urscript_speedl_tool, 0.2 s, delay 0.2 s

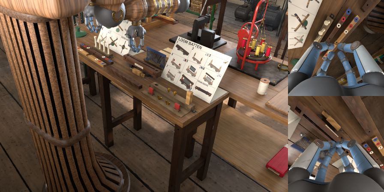R -44 797 1712, 0 100 0, -67 0 74, 7, tips 0 -14 178, 12 0 177, 0 13 177, -13 0 177. L -353 729 1906, 0 100 0, 55 0 -83, 23, tips 0 22 179, 21 0 178, 0 -21 178, -21 0 178. Base. Camera 1821, 1 57 82, 100 -1 0

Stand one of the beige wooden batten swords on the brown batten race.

speedl(in_tool([0.023, -0.031, 0.031, -0.20, -0.46, 0.39]), a=5) # right
rq_move(249) # right
set_thumb([0.000, 0.002, -0.003]) # right
set_index([-0.005, 0.000, -0.001]) # right
set_middle([0.000, 0.001, -0.002]) # right
set_ring([-0.001, 0.000, -0.002]) # right
speedl(in_tool([0.000, 0.004, -0.001, 0.00, 0.00, 0.00]), a=5) # left
rq_move(224) # left
set_thumb([0.000, 0.000, 0.000]) # left
set_index([0.000, 0.000, 0.000]) # left
set_middle([0.000, 0.000, 0.000]) # left
set_ring([0.000, 0.000, 0.000]) # left
set_base([0.000, 0.000, 0.00])
